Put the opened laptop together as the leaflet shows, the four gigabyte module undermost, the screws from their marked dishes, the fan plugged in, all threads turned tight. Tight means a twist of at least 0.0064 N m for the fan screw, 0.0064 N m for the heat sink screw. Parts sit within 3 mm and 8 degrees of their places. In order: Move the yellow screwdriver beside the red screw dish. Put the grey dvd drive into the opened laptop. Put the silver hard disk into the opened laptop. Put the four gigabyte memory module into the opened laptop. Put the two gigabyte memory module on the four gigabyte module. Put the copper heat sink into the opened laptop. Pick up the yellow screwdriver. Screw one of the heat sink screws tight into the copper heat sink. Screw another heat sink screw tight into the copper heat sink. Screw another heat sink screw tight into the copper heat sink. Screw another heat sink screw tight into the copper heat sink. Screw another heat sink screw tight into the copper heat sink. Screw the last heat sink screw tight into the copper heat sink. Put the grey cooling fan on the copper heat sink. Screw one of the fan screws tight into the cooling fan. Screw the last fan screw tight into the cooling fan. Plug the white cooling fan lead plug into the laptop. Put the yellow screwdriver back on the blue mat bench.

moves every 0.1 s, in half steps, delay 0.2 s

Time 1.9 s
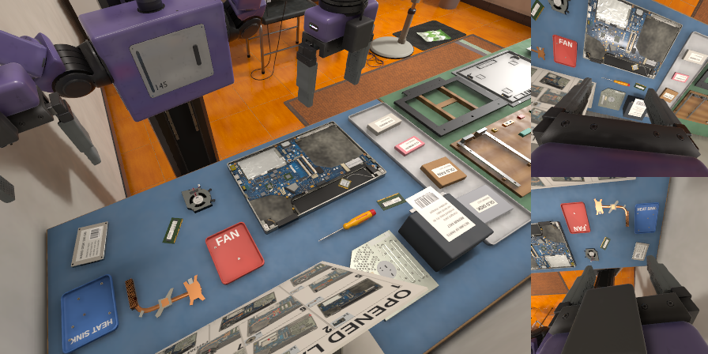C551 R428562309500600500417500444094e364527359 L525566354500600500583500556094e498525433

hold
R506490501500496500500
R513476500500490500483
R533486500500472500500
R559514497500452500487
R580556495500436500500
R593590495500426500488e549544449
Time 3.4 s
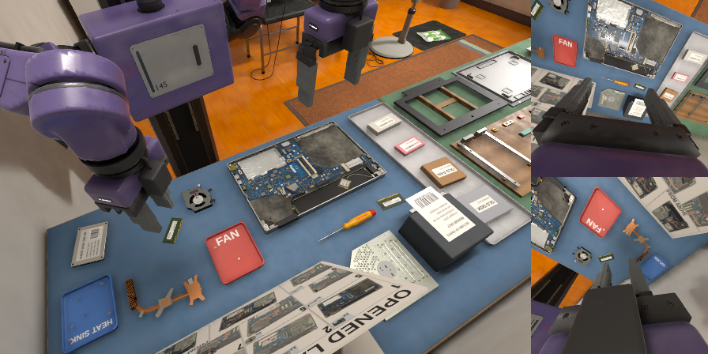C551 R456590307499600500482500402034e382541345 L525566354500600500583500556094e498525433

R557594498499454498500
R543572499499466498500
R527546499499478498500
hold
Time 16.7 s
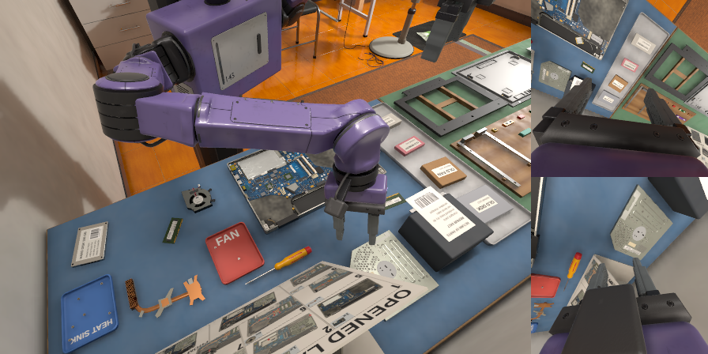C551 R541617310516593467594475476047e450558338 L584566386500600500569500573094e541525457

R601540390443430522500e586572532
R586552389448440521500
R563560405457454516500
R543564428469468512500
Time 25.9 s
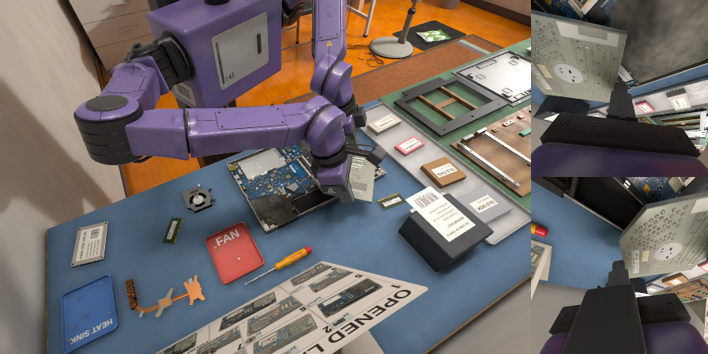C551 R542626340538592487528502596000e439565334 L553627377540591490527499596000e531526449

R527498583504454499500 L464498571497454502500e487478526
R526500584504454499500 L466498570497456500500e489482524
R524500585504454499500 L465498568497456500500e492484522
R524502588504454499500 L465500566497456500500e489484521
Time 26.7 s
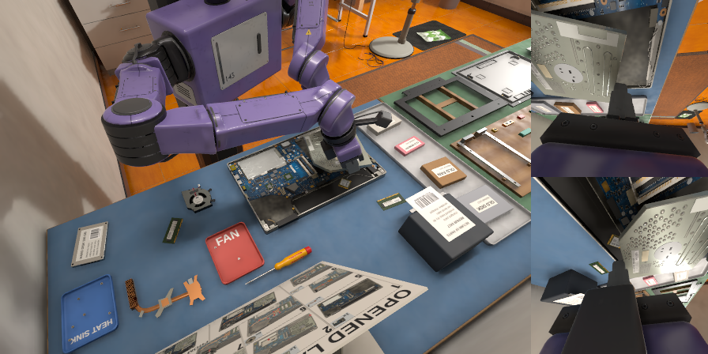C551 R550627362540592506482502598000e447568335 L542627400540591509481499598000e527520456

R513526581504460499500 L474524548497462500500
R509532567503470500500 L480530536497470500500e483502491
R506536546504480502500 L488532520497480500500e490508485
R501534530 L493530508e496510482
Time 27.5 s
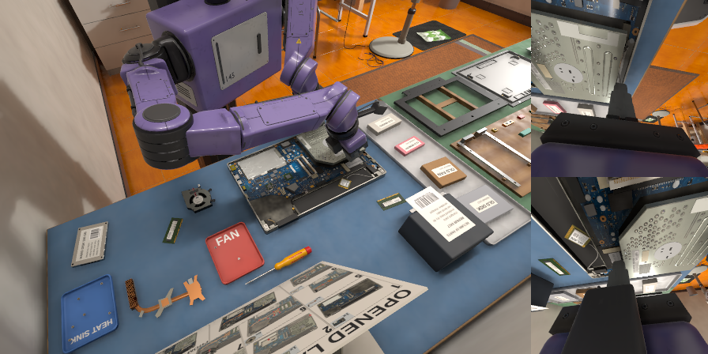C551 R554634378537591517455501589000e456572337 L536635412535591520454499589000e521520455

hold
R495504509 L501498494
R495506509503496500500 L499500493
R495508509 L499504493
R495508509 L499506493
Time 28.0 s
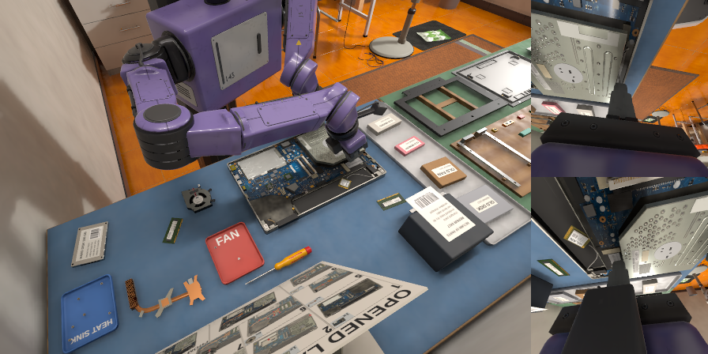C551 R554635378537591517455501589000e456573337 L536635412535591520454499589000e521520454

R496508508 L502506493
R496510508e503510500 L503506495
R496508508e499512498 L503506495
R496508508
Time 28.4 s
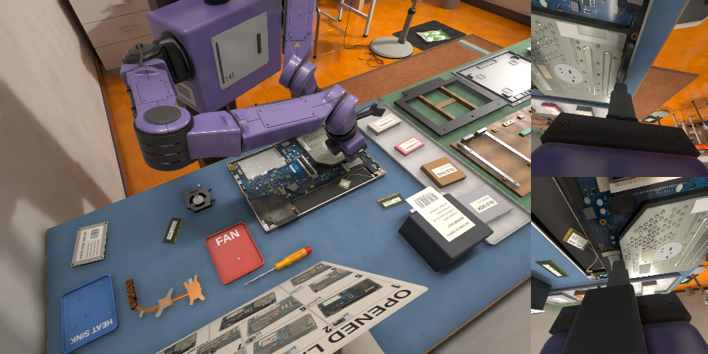C551 R553636378537591518454501589000e456573337 L535636412536591520454499589000e521520453

hold
hold
hold
hold
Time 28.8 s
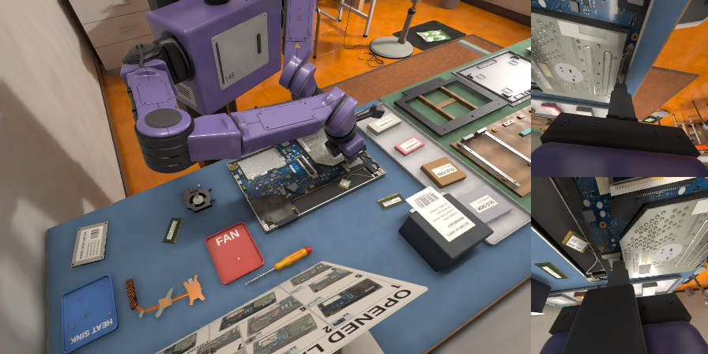C551 R553637378537591518454502589000e456575337 L535636412536591520454499589000e521521453

R499500506 L500504497
R501500502 L498504501
R503498498 L497504505
R501498494 L496504508
R501494494501500502500 L495500509
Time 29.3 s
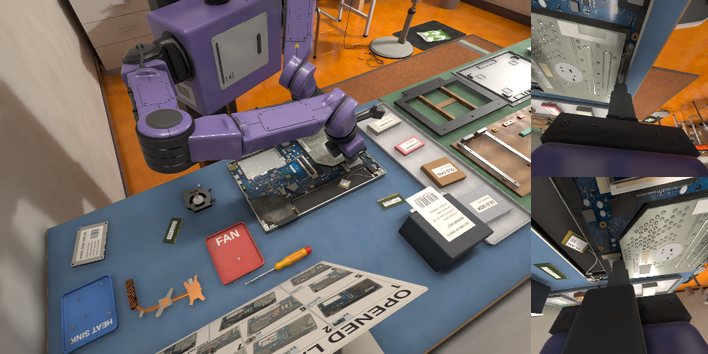C551 R554637378537591518453501588000e456575337 L535636412536591519454499589000e521521453

R502490496 L495496509
R502486499 L498490507
R500482503 L499486506
R495484509 L503486495
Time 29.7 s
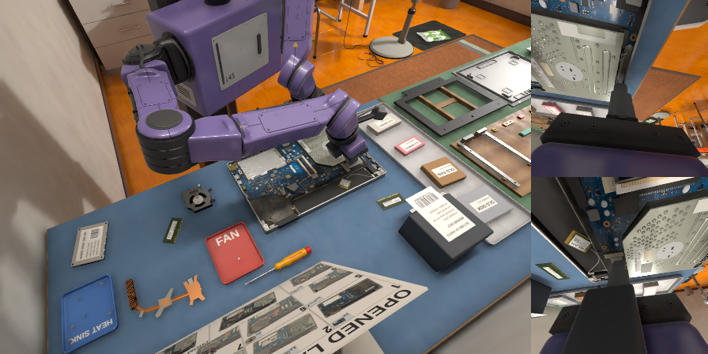C551 R554637377536591519453500588000e456575337 L535636412536591518454501589000e520520454

R491490515 L507492487
R491498517 L510496480
R489502519 L511500481
R492506516 L507504487
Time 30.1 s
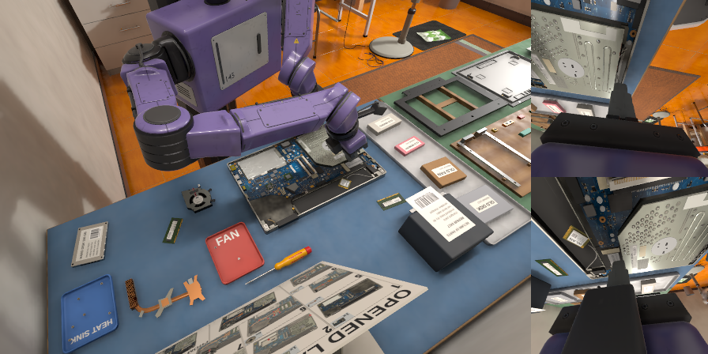C551 R553634378536591519453500588000e456574337 L536634412536591518454500589000e520519455

R495508509 L504508492
R498512504 L502512496
R500514500 L502514499e506508488
R500516500 L500516500e511508489
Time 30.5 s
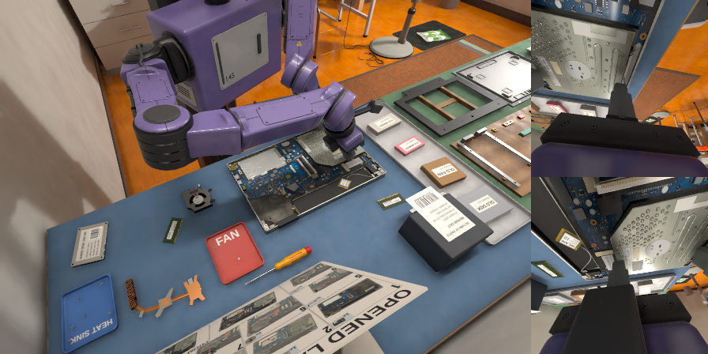C551 R552635380536591519453500588000e456573337 L537635410536591519454500589000e520521454

R500516500 L500516500500498500500e517508489
R500518500 L498518501e520510490
R500520500 L500518500e521510491
Le517510492
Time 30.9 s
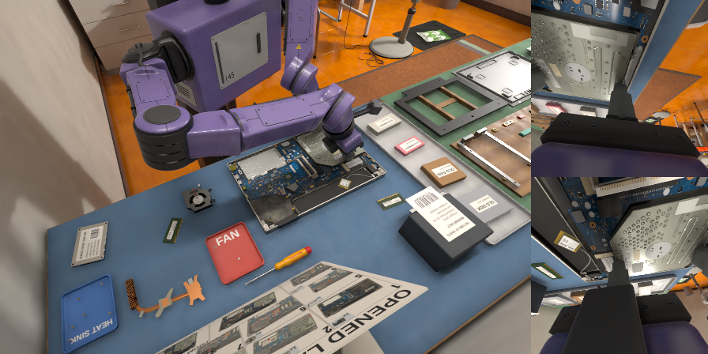C551 R552636380536591519453501588000e456573337 L537636410536591519454501589000e522521452

hold
hold
hold
R500500500 L500498500
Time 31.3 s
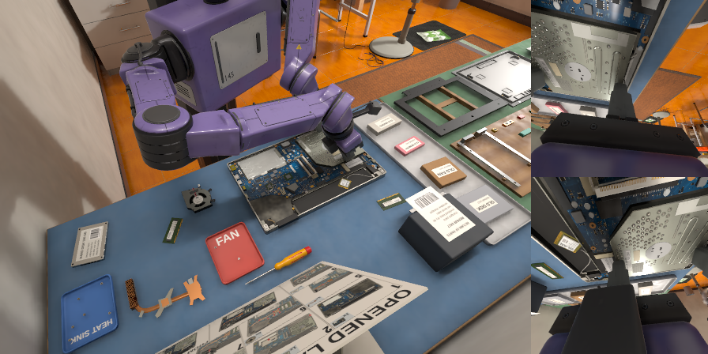C551 R552636380537591518453501588000e456574337 L537636410537591519453501588000e524522452

R500482500e501494502 L500482500
R500466500e498486501 L500466500
R497452500e494484499 L501452502
R481452495501506502500 L509446511500506503500
R462458487504512505510 L523448520501512507500
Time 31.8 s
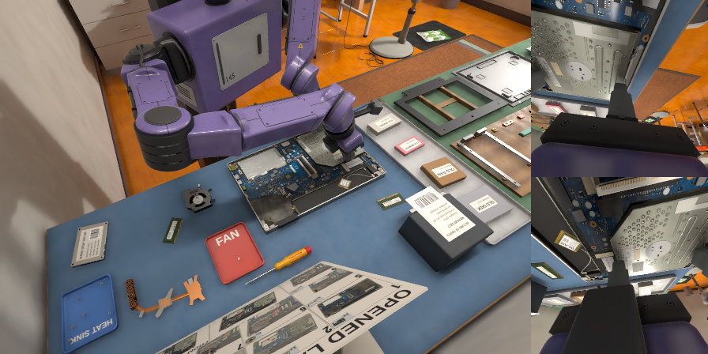C551 R552635380536591519453500588000e456573337 L537635409536591519453500588000e524521454

R428470473506522511508 L554450534504526515500e573478580
R397474459508532514511 L583450541504540525500e610488607
R366480450509540518500 L612450539504558535500e647512629
R349484444509546518510 L630454523502574542500e665542632
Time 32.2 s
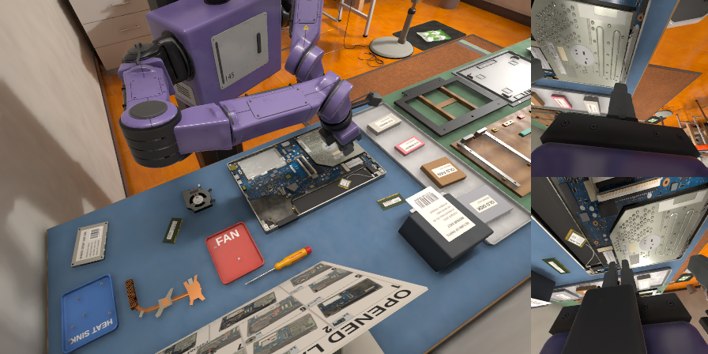C551 R547628379535592518458498591010e451570336 L540627412534592517458499591000e528517462

R339490441510548520500 L633458482501584543500e663572603
R334492438510550520508 L629466441498588542500
R331496437512550521500 L608474410494580538500
R330498436509552521508 L585480398494568531500
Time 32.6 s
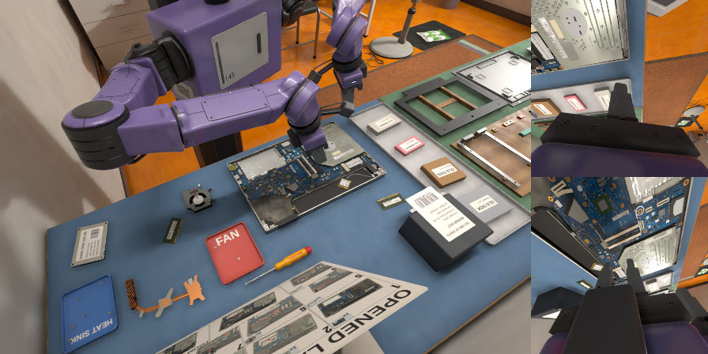C551 R526625371531594515479491597026e431567332 L557619415520598509492492599000e552521481

R329500438509552521500 L555486408492552522500
R331500440508552519508 L534490427493536513500e528546458
R331502440508552519500 L516494452e516530472
R331502440506552521507 L506498472497510502500e508516484
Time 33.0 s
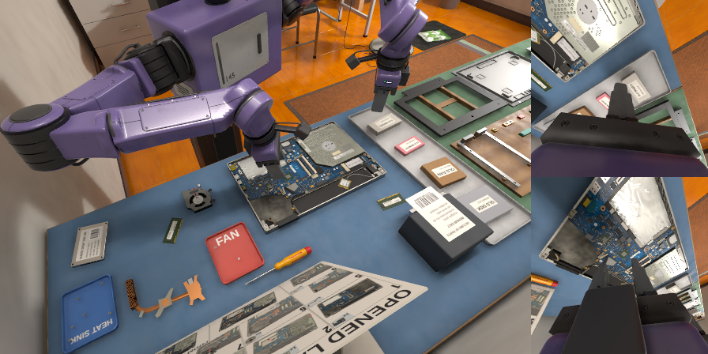C551 R501624360526596512507485599042e404570336 L572615402503600502532497595000e566533480

R332504439506554521500 L501500489
R329506438505554519508e382580616
R331506437504554518500
R328508437502554519508
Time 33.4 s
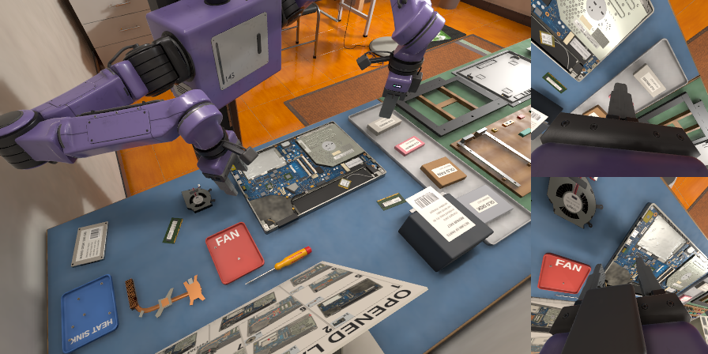C551 R475624351520597510536483592057e381582349 L574615396500600500540500592000e568537476

R328508437502554519500
R328508437502554519506
R328510437501554517500
R328510437499554518500
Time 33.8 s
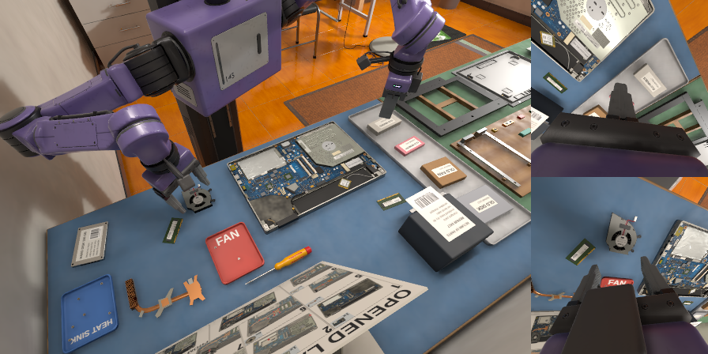C551 R450625342515599507561485578073e366592368 L574615396500600500540500592000e568537476

R328512437498554517500
R328514437498554517500
R333518440497554515500
R343520443496550514500
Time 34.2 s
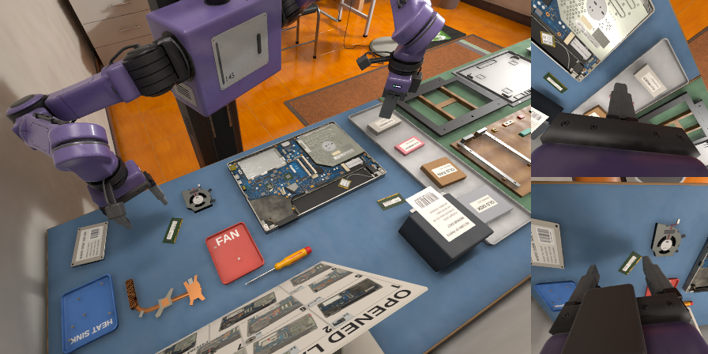C551 R424627332509600504581491557079e360595384 L574615396500600500540500592000e568537476

R366526453496542511500
R396530462497532510500e503526520
R433536476498522507500e505530516
R464538487 L500500500
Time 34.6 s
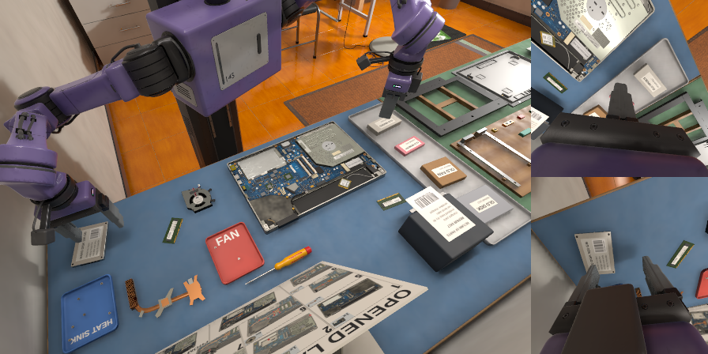C551 R400629323503600501594497534079e358597393 L574615396500600500540500592000e568537476

R485530494
hold
hold
hold
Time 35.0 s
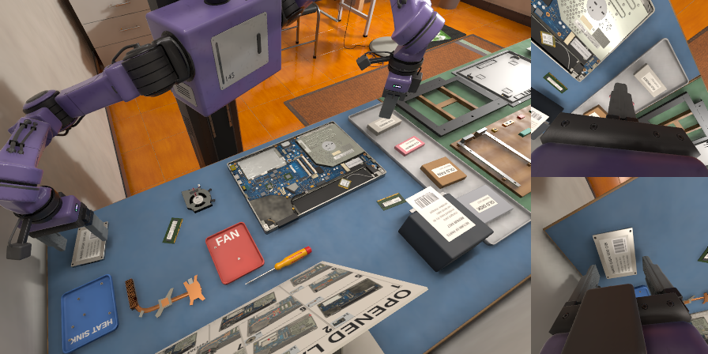C551 R392635320500600500597500525079e359601394 L574615396500600500540500592000e568537476

hold
R498512501
R497522502
R497532502
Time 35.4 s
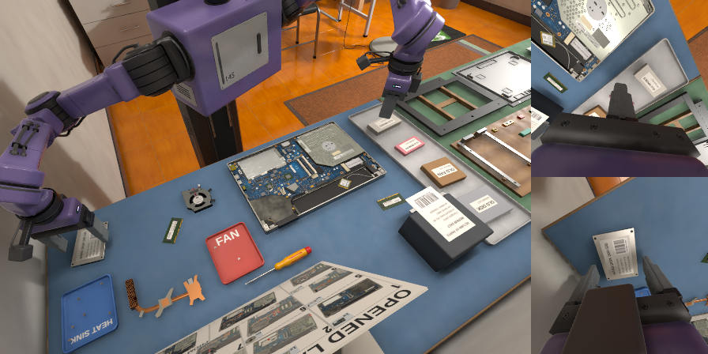C551 R392636320500600500597500525079e359602395 L574615396500600500540500592000e568537476

R498532501
hold
R500512500
R500504500
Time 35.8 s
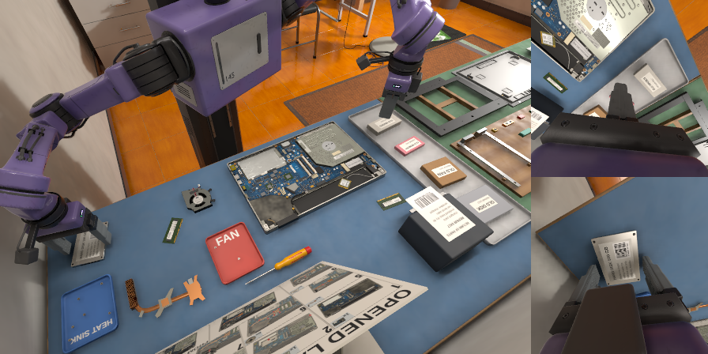C551 R392640320500600500597500525079e360604396 L574615396500600500540500592000e568537476

hold
hold
R500500500500500500496
hold
R500500500500500500496
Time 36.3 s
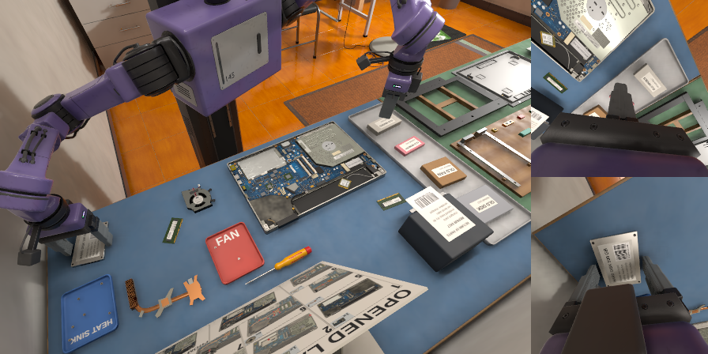C551 R392641320500600500597500525079e360605396 L574615396500600500540500592000e568537476

hold
R501500502500500500496
hold
R500500500500500500496
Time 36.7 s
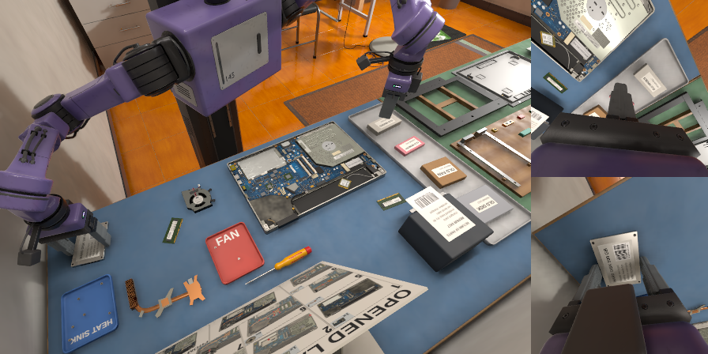C551 R392641320500600500597500525071e360605396 L574615396500600500540500592000e568537476

hold
R500498500
R503482500
R511464501500504500500
R541452503500512500500
R575450507500522500500
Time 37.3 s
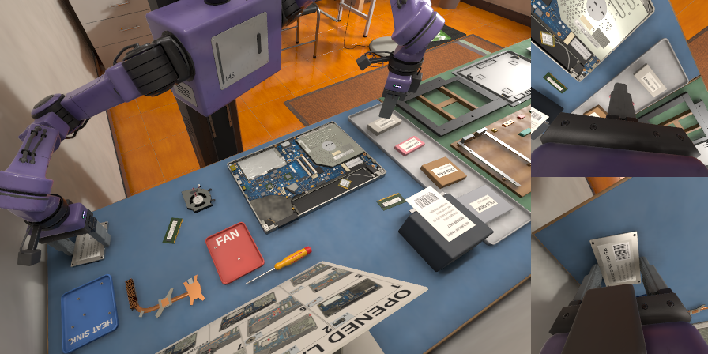C551 R392641320500600500597500524069e360605396 L574615396500600500540500592000e568537476

R608458514501532502500
R627466519503538500500e500444436
R635474526503544500500
R639478531503546500500
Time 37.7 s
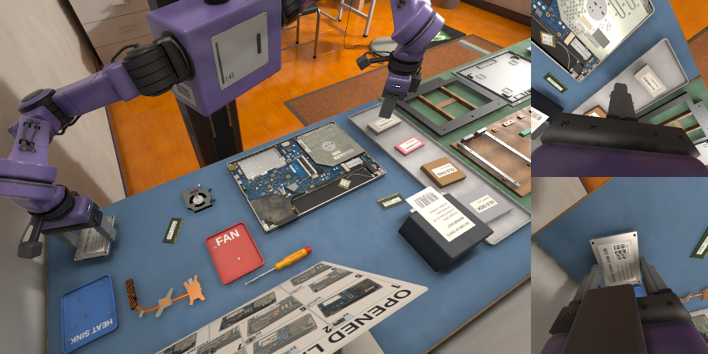C551 R400634321500600500599500516069e358597392 L574615396500600500540500592000e568537476

R639484538503546500500
R639486544501546502500
R638488552500548500500
R634490557500548500500
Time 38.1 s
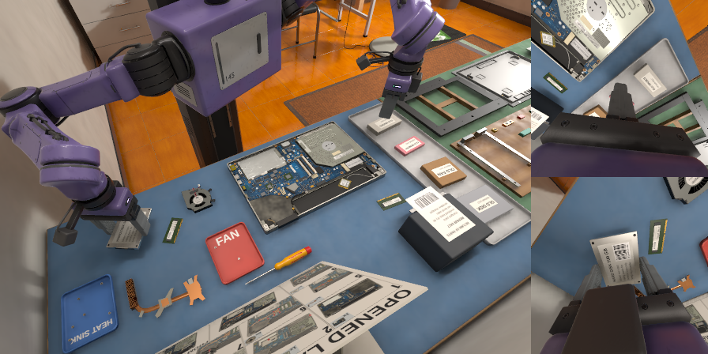C551 R421630325499600501600501492069e360589380 L574615396500600500540500592000e568537476

R630492565502548499500
R627492571503548500500
R625494577503548500500
R621494583501550502500
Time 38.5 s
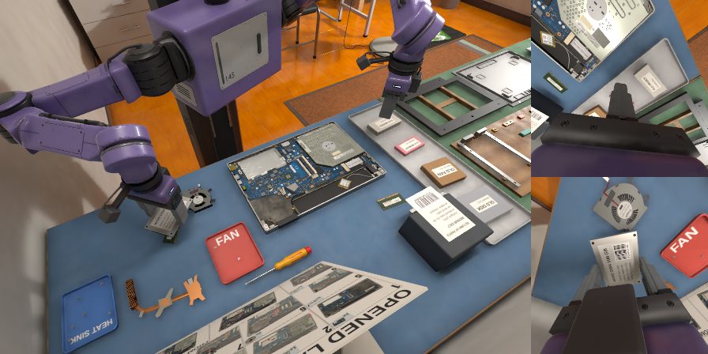C551 R442629333498600502595502468069e366583366 L574615396500600500540500592000e568537476

R618496588501550502500
R611498593501548502500
R605500598501548502500
R602502603501548502500
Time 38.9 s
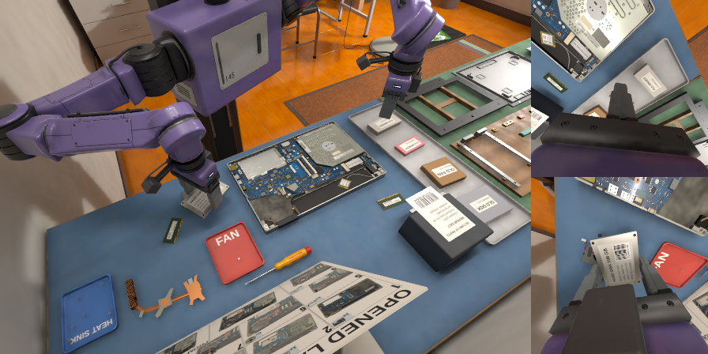C551 R461628345498600503583503444069e379580351 L574615396500600500540500592000e568537476

R597504607500548500500
R594506609500546500500
R583512605500542500500e639490457
R571516594501536502500
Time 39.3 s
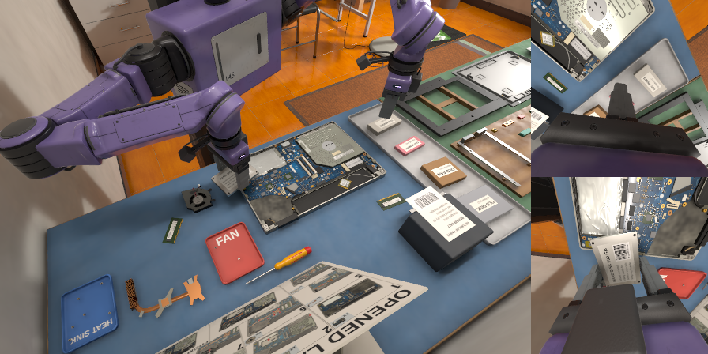C551 R477628361497600504566505425069e397579338 L574615396500600500540500592000e568537476

R551522572501528502500
R534526547500518500500
R518530526
R509530511
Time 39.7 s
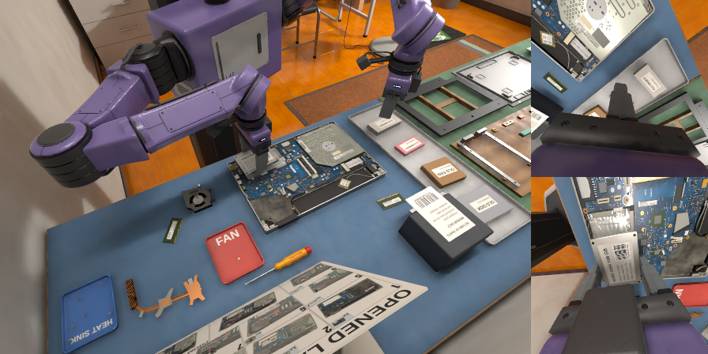C551 R488631376497600504550505413069e417577332 L574615396500600500540500592000e568537476

hold
R501512502
R500504500
hold
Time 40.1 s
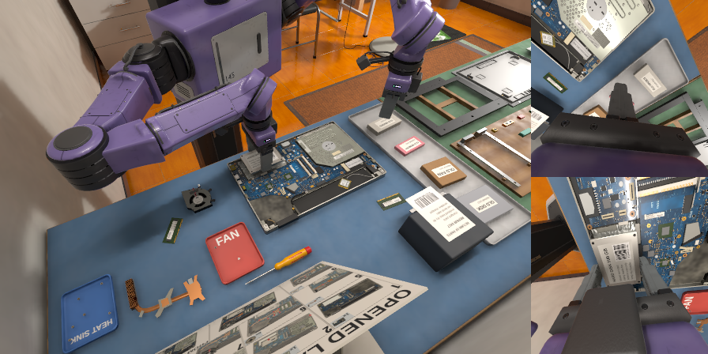C551 R491635379498600504546505411069e421578331 L574615396500600500540500592000e568537476

hold
hold
R500504500
R500508500500502500500
R498510501
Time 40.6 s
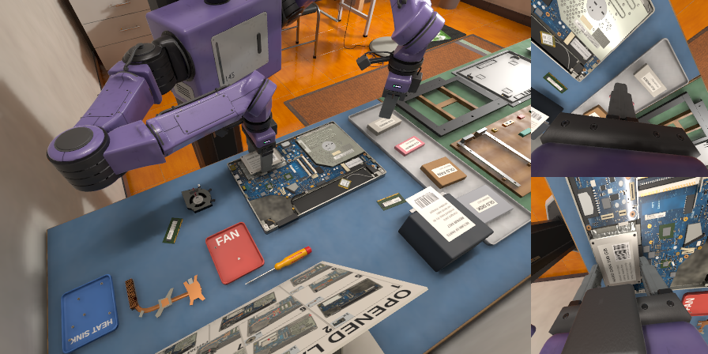C551 R491636379498600504546505411069e421579331 L574615396500600500540500592000e568537476

R500510500
R500510500
R500510500
R500508500
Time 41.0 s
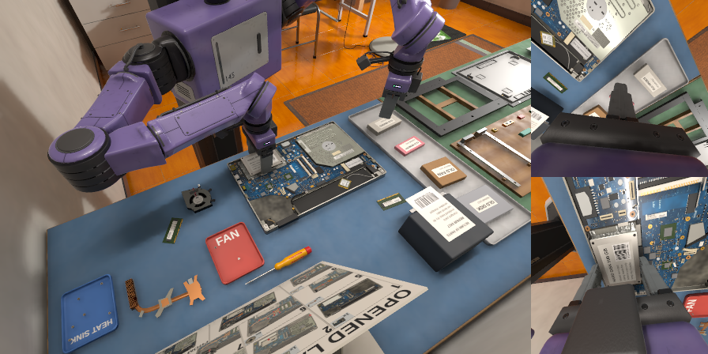C551 R491637379498600504546505411069e421579331 L574615396500600500540500592000e568537476

R500508500
R500508500
R500500500
hold
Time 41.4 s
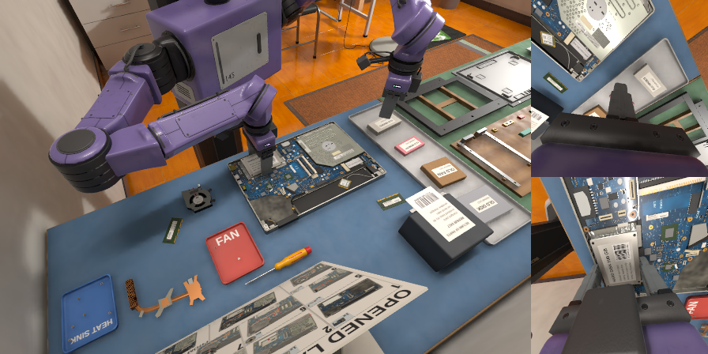C551 R491638379498600505546505411069e421580331 L574615396500600500540500592000e568537476

hold
hold
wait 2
R500500500500500500510
R500500500500500500507
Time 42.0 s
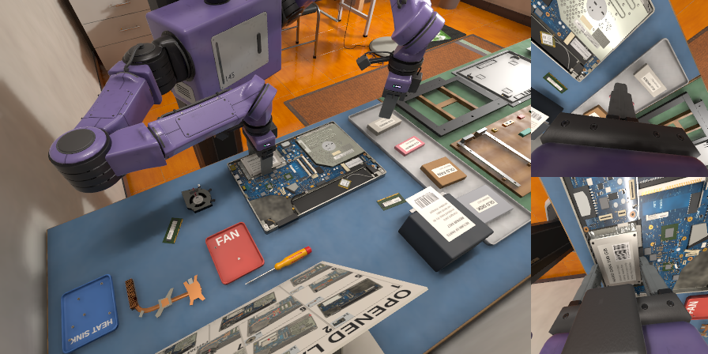C551 R491638379498600505545505411069e421579331 L574615396500600500540500592000e568537476

hold
hold
R500492500
R498480501
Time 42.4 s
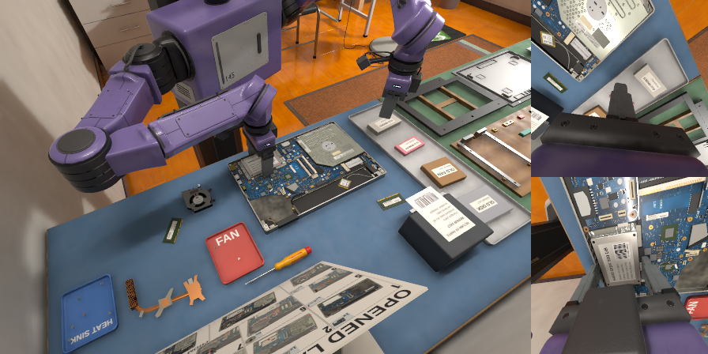C551 R491638379498600505545505411076e421579331 L574615396500600500540500592000e568537476

R500468500
R498462501
R508462497502500499500
R521460491502500496500
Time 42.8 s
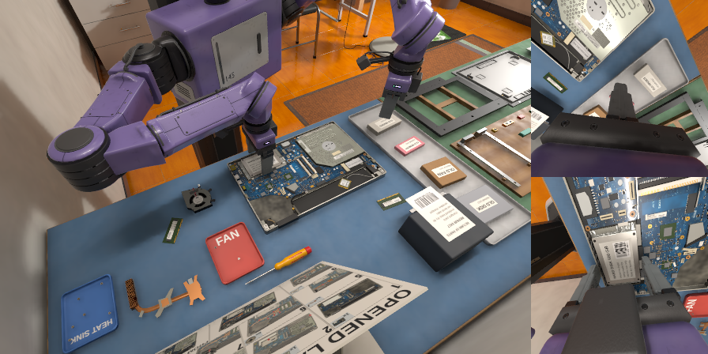C551 R491636379498600505545505411076e421578331 L574615396500600500540500592000e568537476

R545462477503502490496
R577466462505504483500e523498500
R608472446507506477500e532514498
R632480434509506473496
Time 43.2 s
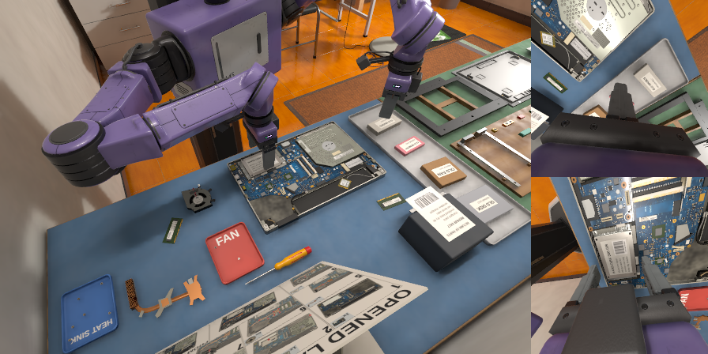C551 R493630378499600505545505411076e421575332 L574615396500600500540500592000e568537476

R645486426509506470500
R654492424510506467496e554530498
R656498423511508466500e559534504
R659502423510508464496e562540505
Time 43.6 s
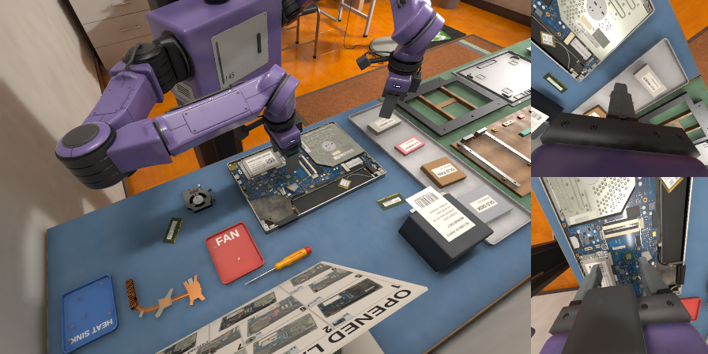C551 R511626369512599509543503410068e427577331 L574615396500600500540500592000e568537476

R659506423511508466500e567540508
R659510423511508466496e577542513
R654514427510508467500e580542518
R648520432508508468496e581538522
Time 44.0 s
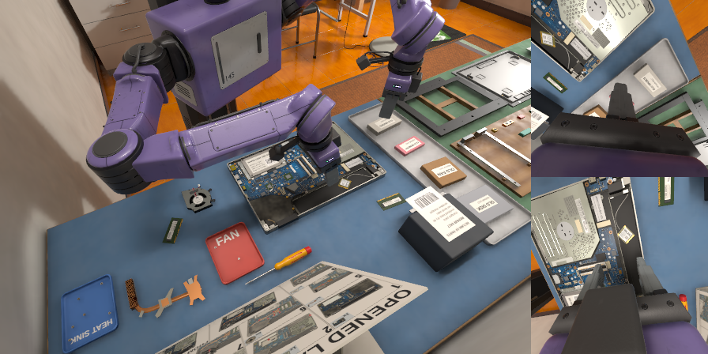C551 R535626357529595514540502409060e437582332 L574615396500600500540500592000e568537476

R629526444506506472500e574540526
R604530461505504478496
R577534478
R549536492503502490496
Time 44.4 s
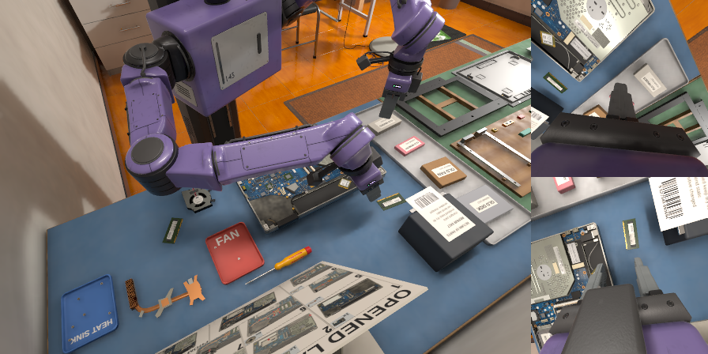C551 R557628347544588518537501407052e450588335 L574615396500600500540500592000e568537476

R530530499
R515520503500502497496
R507508502
hold
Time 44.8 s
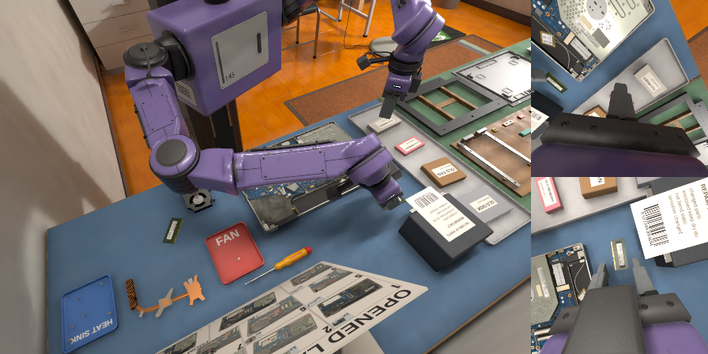C551 R567634344549585520536500407044e457592338 L574615396500600500540500592000e568537476

hold
R500500500
hold
R504508502
R512520506
R517530509
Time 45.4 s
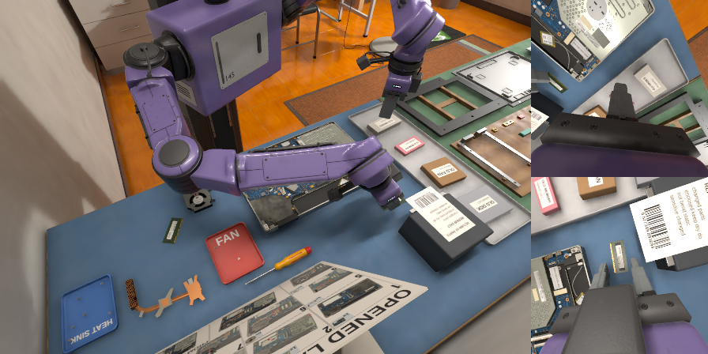C551 R568635344550585519536500407040e457592338 L574615396500600500540500592000e568537476

R520534510
R516528508
R511520504
hold
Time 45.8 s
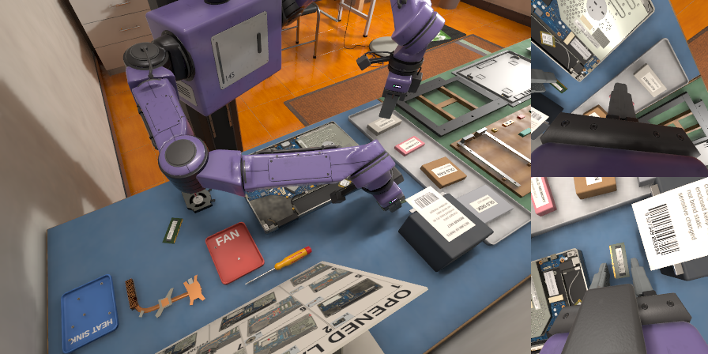C551 R571639346550585519536500407040e459593339 L574615396500600500540500592000e568537476

hold
hold
hold
R501502502500500500496
hold
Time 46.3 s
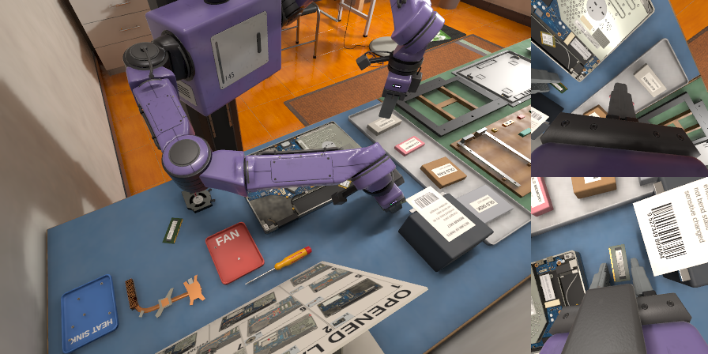C551 R571640346550585519536500407040e460594340 L574615396500600500540500592000e568537476

R501502502500500500496
hold
R500502500500500500496
hold
